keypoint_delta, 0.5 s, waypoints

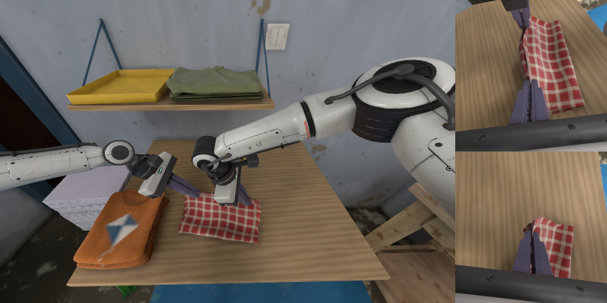R 63 452 281, 41 90 11, -15 18 -97, 3. L -112 448 308, 63 77 6, -15 20 -97, 3. Base. Head 0 40. Camera 1384, 0 64 77, 100 0 0

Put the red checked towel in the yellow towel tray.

R498361442499502496502499486 L496366436501497471497506482
